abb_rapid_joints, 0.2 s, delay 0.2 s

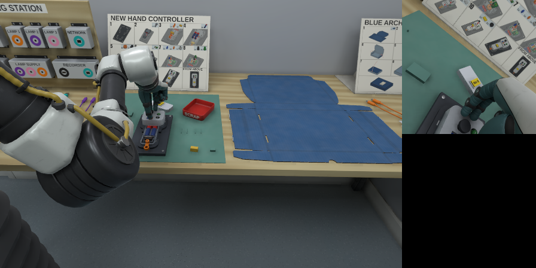R joints -3 31 100 21 -60 17, 442 -405 59, 1 0 -100, 99 -16 0, 32, tips 15 24 124, 23 69 125, 6 72 125, -10 40 63, -22 39 57. Torso joints 413. Base. Camera -224 -463 458, 79 -12 -60, -14 -99 1
MoveAbsJ [-2.7,31.1,100.4,20.9,-59.9,17.0], vmax, fine, tool0;
g_MoveTo 31.5;
Set_thumb [15.1,23.9,123.9];
Set_index [23.3,69.0,124.9];
Set_middle [6.5,71.7,124.6];
Set_ring [-9.8,39.9,63.2];
Set_little [-21.7,39.2,56.8];
Set_torso [412.5];
Set_base [0.0,0.0,0.0];

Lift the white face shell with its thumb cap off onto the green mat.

MoveAbsJ [-2.9,31.9,101.7,21.2,-60.8,17.7], vmax, fine, tool0;
g_MoveTo 14.8;
Set_thumb [15.8,34.8,122.0];
Set_index [23.4,62.0,123.9];
Set_middle [6.5,64.9,123.7];
Set_ring [-9.8,40.4,59.7];
Set_little [-20.9,40.7,53.8];
Set_base [0.1,0.1,0.0];
